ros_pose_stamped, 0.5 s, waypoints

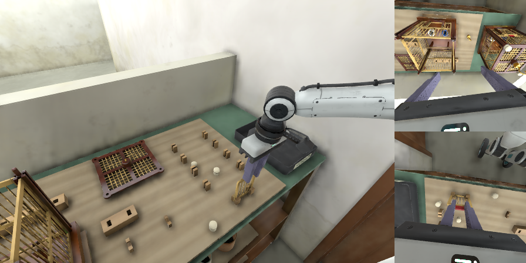R 418 -345 138, 8 1 -100, -17 99 0, 27. L 340 382 430, 47 18 -87, -35 94 0, 128. Base. Head -25 37. Camera 149 -37 588, 72 -34 -60, -42 -91 0
right_pose: {position: {x: 0.4177, y: -0.3451, z: 0.1382}, orientation: {x: -0.084, y: 0.996, z: 0.003, w: 0.043}}
right_gripper: {position: 0.0274}
left_pose: {position: {x: 0.3404, y: 0.3822, z: 0.4296}, orientation: {x: -0.170, y: 0.951, z: 0.046, w: 0.255}}
left_gripper: {position: 0.1280}
base: {forward: 0.0000, left: 0.0000, turn_left: 0.000}
head: {pan: -0.434, tilt: 0.647}

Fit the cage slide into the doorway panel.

right_pose: {position: {x: 0.4163, y: -0.3400, z: 0.1632}, orientation: {x: -0.084, y: 0.996, z: 0.004, w: 0.043}}
right_gripper: {position: 0.0004}
